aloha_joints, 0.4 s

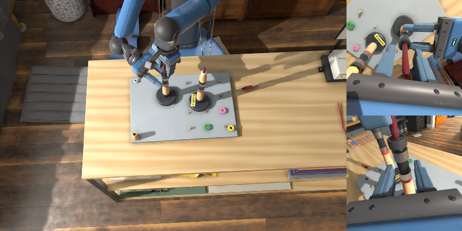R joints 18 -5 88 81 -67 88, 526 -145 158, 63 75 -18, 76 -65 0, 39. L joints -38 38 77 1 -113 167, 527 -132 248, 2 -3 -100, -78 -62 0, 37. Torso joints 770. Base. Camera 1129 -135 1290, -37 2 -93, 5 100 0
[-0.657, 0.667, 1.337, 0.012, -1.966, 2.907, 0.39, 0.309, -0.082, 1.543, 1.422, -1.166, 1.529, 0.41, 0.770, 0.000, 0.000, 0.000]

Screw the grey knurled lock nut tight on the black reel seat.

[-0.665, 0.718, 1.246, -0.001, -1.963, 2.909, 0.39, 0.284, -0.073, 1.529, 1.435, -1.142, 1.519, 0.00, 0.770, 0.000, 0.000, 0.000]
